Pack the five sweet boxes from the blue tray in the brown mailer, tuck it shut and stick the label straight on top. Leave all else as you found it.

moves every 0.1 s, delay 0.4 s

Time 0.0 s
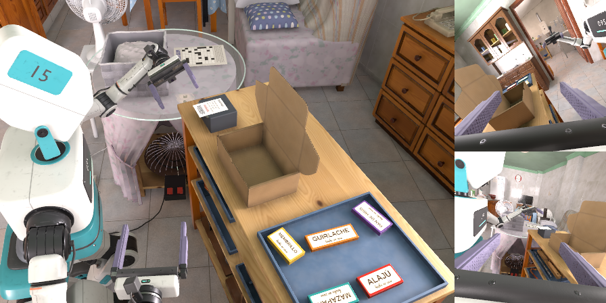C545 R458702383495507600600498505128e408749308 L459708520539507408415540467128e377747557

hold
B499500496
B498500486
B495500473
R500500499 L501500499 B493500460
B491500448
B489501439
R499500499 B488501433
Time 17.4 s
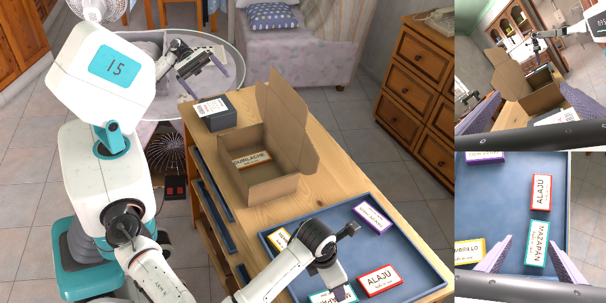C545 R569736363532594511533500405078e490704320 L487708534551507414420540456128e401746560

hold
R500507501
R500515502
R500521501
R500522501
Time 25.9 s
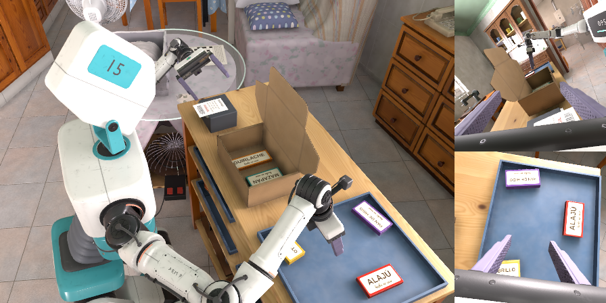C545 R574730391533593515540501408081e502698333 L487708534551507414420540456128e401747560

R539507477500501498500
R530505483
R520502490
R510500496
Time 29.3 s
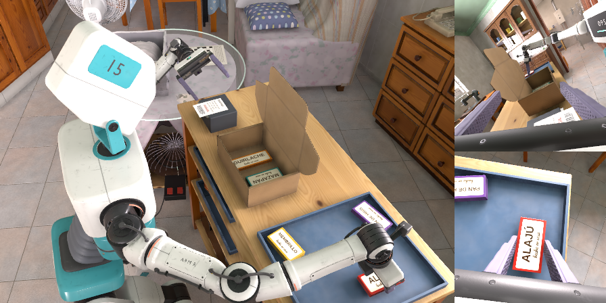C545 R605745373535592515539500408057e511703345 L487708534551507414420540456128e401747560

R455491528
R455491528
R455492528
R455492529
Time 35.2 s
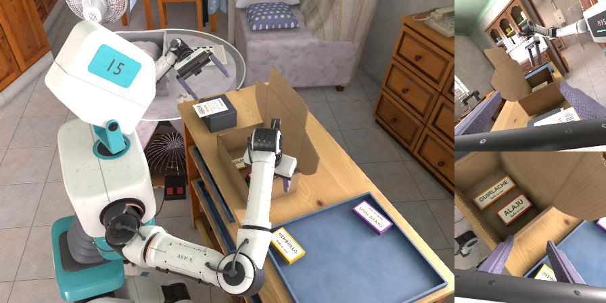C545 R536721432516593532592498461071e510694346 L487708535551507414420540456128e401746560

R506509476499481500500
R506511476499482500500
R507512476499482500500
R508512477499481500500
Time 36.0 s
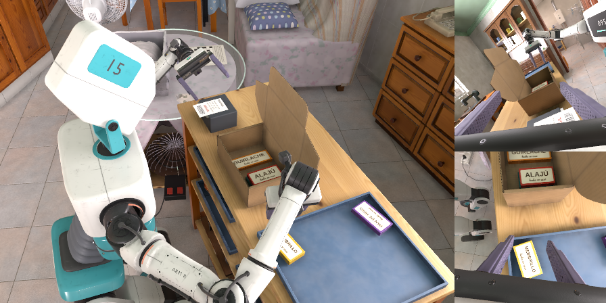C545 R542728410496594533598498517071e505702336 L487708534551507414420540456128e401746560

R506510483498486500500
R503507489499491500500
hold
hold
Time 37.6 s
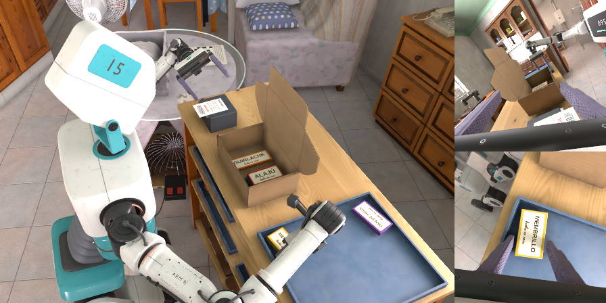C545 R547748395482595526582500557071e503709333 L487708534551507414420540456128e401746560

hold
R500500500
hold
hold
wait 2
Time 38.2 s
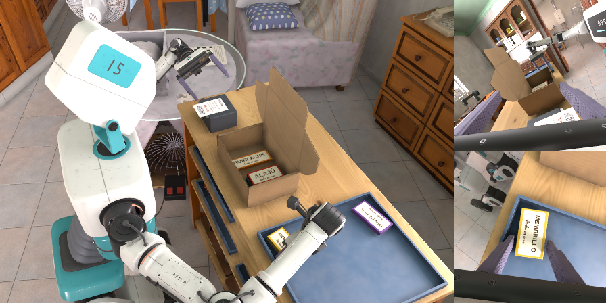C545 R547749394482595526582500557071e503709333 L487708534551507414420540456128e401746560

hold
R500499500
R500492500
R499482501
R498470506500504500500e504487506
R496464512500508500500
R493469521500512500500
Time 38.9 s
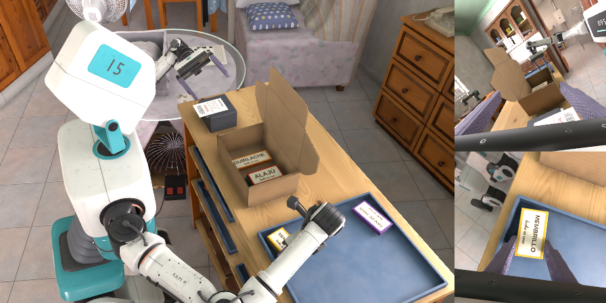C545 R547749394482595526582500557057e503709333 L487708534551507414420540456128e401746560

R490477527500516500500
R490481529500518500500
R489483529501518500500
R489484529501518501500
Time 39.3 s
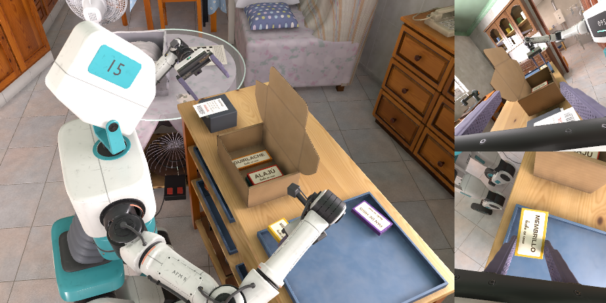C545 R546737397484595527586500552057e505705335 L487708534551507414420540456128e401747560

R490486530501518501500
R490487530500518500500
R490489530500518500500
R490491531501518500500
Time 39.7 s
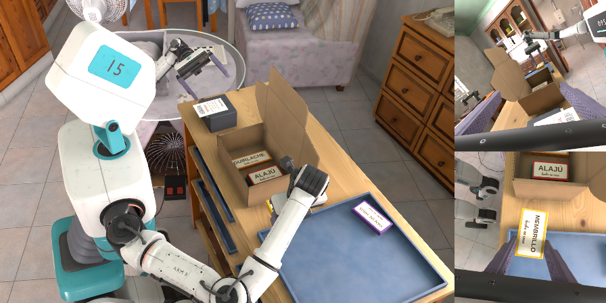C545 R541728409492595530596499528057e506701338 L487708535551507414420540456128e401747560

R490494531501518500500e505488514
R490496532501518500500
R490497532501518500500
R491498532500518500500
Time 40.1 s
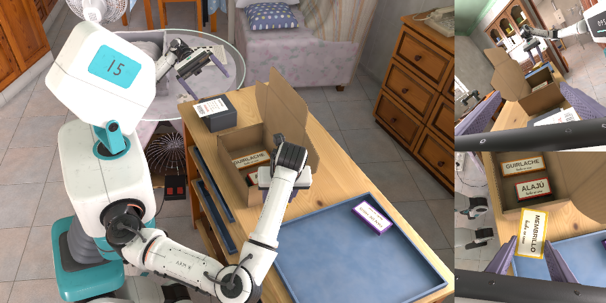C545 R537723423500595531600500500057e509698344 L487708534551507414420540456128e401747560

R490499533500518500500
R490500533501518500500
R490500532501518500500
R490499532501518500500
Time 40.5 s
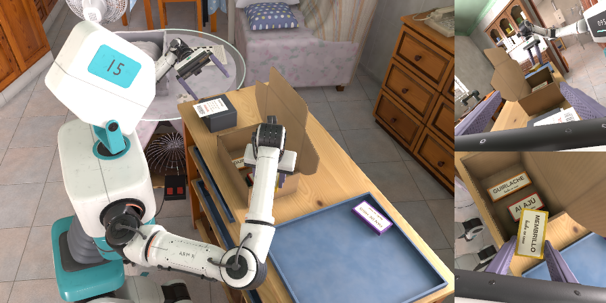C545 R532721437509595530596500472057e512692352 L487708534551507414420540456128e401746560

R490499533501518500500
R490500532500518500500
R490499532500518500500
R489500532501518500500
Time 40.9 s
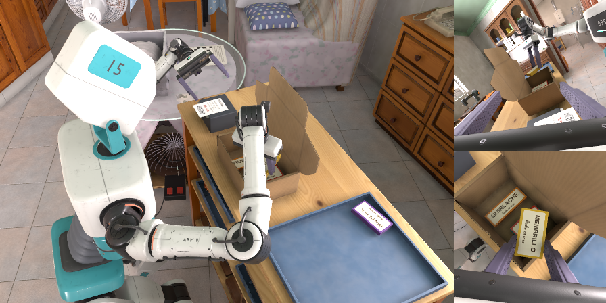C545 R527721451517595526585500447057e514687365 L487708534551507414420540456128e401746560

R490501532501518500500
R491509531501518500500
R492519529500516499500
R497533521500511499500
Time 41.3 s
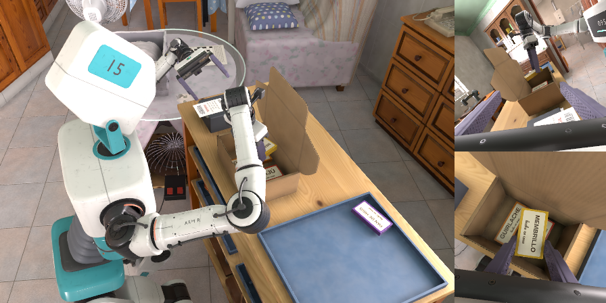C545 R523721466523595520567500425057e514681381 L487708534551507414420540456128e401746560

R501542512501505500500e504515509
R504540504501502500500e506515500
R503531501
R501522501
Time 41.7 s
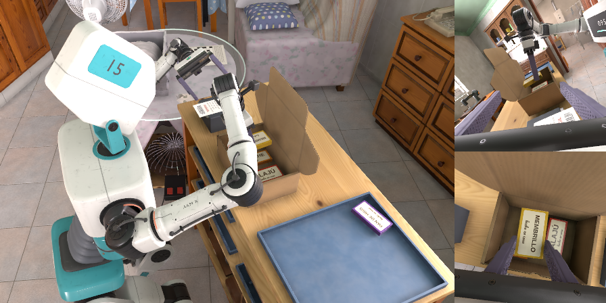C545 R518725479528595513544499410057e510679398 L487708534551507414420540456128e401746560

R501515500
R500507500
hold
hold
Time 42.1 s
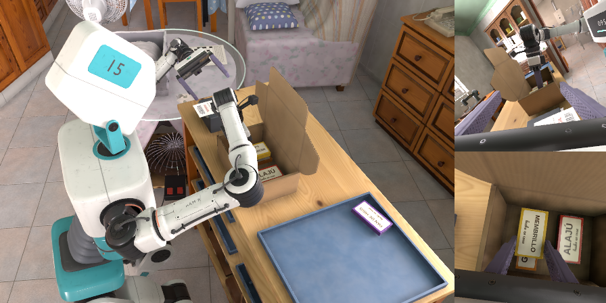C545 R519742483529595512539500408057e512685401 L487708534551507414420540456128e401746560

hold
R500500500500500500524
hold
hold
hold
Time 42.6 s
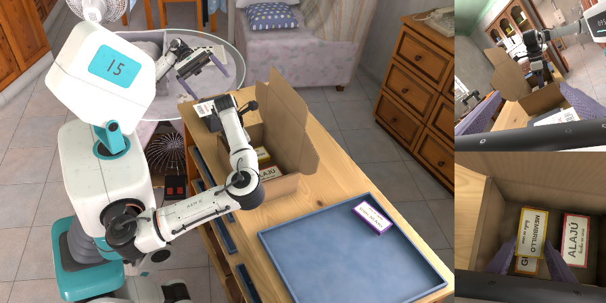C545 R519746483529595512539500408057e513687401 L487708535551507414420540456128e401746560

hold
hold
R499498499
R499491499
R498481499
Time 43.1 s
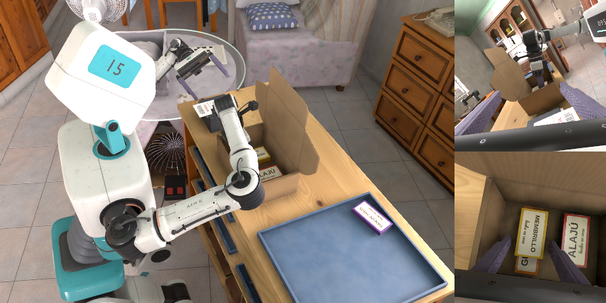C545 R519746483529595512539500408081e513687401 L487708534551507414420540456128e401746560

R496467499
R496456496
R499454488500499500500
R504459477500499499500
R513475464501499499500
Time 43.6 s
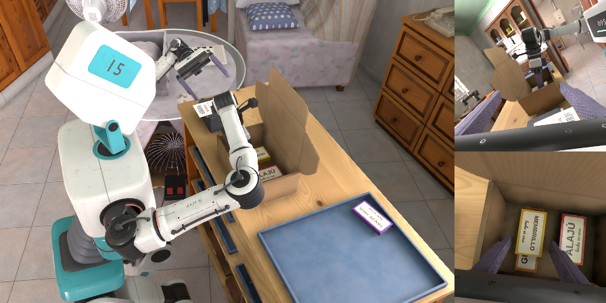C545 R519742482529595512539500408081e512685400 L487708534551507414420540456128e401747560

R519491454501498498500
R522499449501497498500
R521500450501497498500
R521501450500498499500
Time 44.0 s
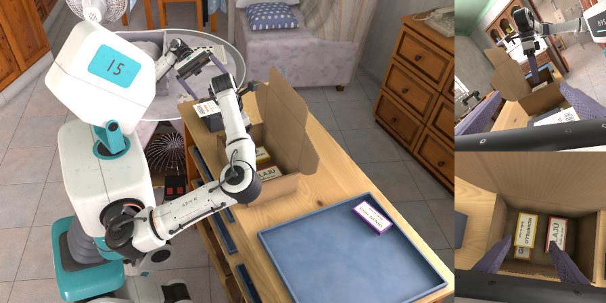C545 R519722477529595513540500408081e510677396 L487708535551507414420540456128e401747560

R521501450500498499500
R522500450500498498500
R522501450500498498500
R522503451501498498500e484514454
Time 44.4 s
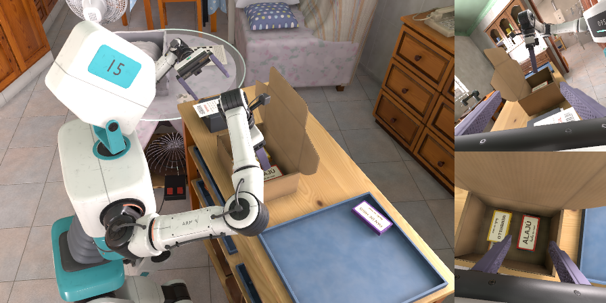C545 R528720456532593517544501410081e513680373 L487708534551507414420540456128e401747560

R524506452501498498500
R527509455500498498500
R532513460500498498500
R540514474501498498500
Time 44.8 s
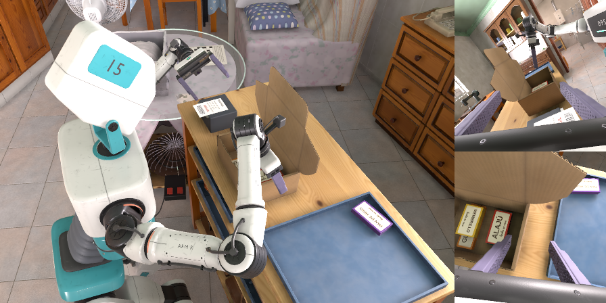C545 R538720433534592519547501412081e510687352 L487708535551507414420540456128e401747560

R548513488501498498500
R552512501501497498500
R554510510501498497500
R554508514501498497500e517499527
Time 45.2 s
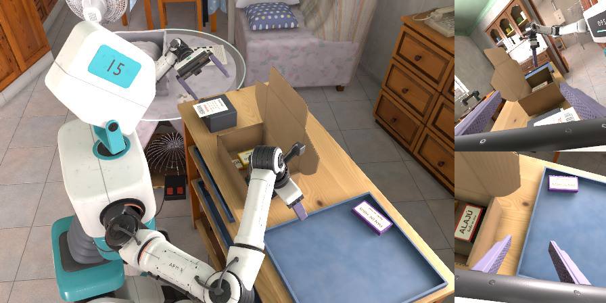C545 R551724414536591522550501414081e503695335 L487708535551507414420540456128e401747560

R553508516501498497500e517497531
R553508516501498497500
R553507517501498496500
R550506516501498496500
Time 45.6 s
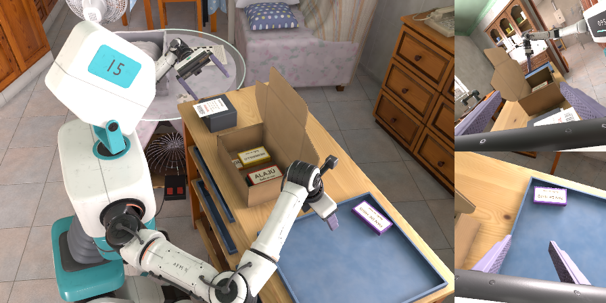C545 R573730413537590525554501416081e507698340 L487708534551507414420540456128e401746560

R545506515501498497500
R535504512501499497500
R524503509
R512501506
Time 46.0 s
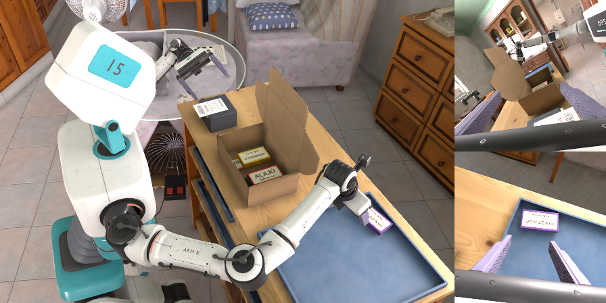C545 R596733419538588528557501418081e514697356 L487708534551507414420540456128e401746560

R504499504
R501499501500500499500
hold
R500500501500500500537
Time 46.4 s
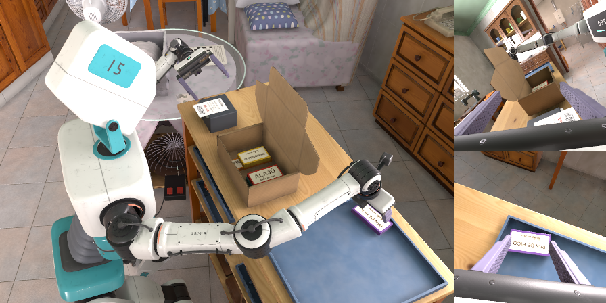C545 R611736423540587529559500419081e518697375 L487708534551507414420540456128e401746560

R500502501
R500506500
R500511499
R500513500
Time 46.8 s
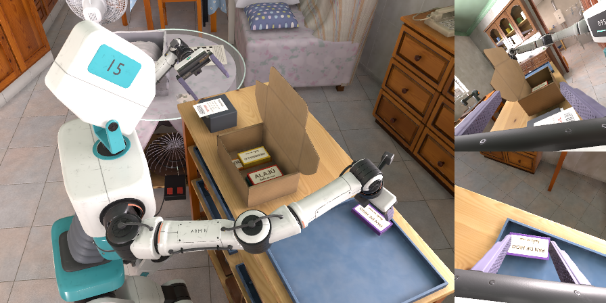C545 R612736424541586530559500419081e518697376 L487708534551507414420540456128e401746560

R500514501
R500515500
R500514500
R500514500
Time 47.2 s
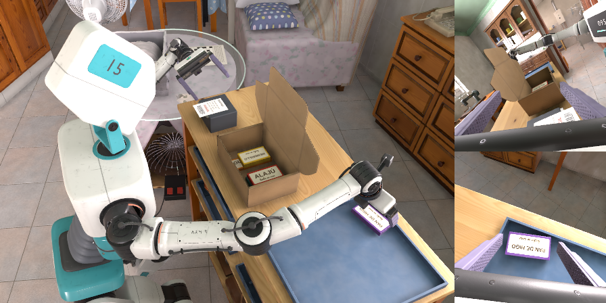C545 R612739424541587529559500419118e518698375 L487708534551507414420540456128e401746560

R500511500
R500507500
R500503500
hold
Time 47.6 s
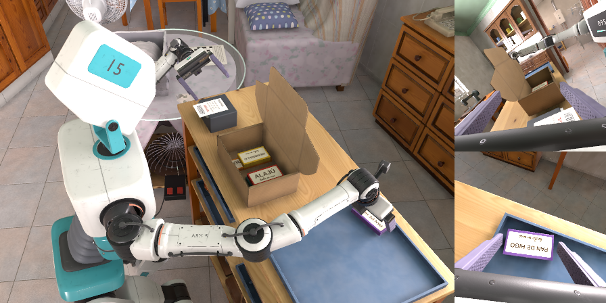C545 R612745424541587529559500419118e519701373 L487708534551507414420540456128e401746560

hold
hold
R500500500500500500483
hold
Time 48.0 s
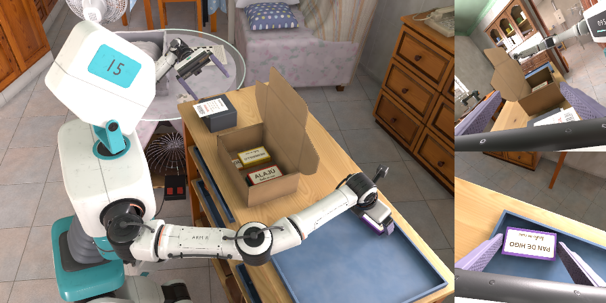C545 R612748424541587529559500419118e519703372 L487708534551507414420540456128e401746560

hold
hold
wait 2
L503500501500499501500
R500500500500500500490 L508499502500496504500
